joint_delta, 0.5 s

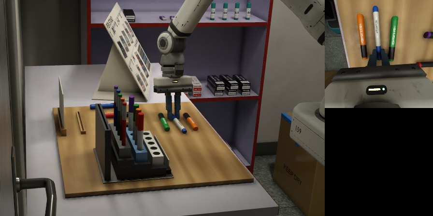R joints 50 49 100 13 43 28, 414 -367 26, 0 25 -97, 100 3 0, 13. Torso joints 554. Base. Camera 865 1089 630, -26 -90 -36, -97 26 4

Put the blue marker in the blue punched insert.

R467404607459376473487 B500500500
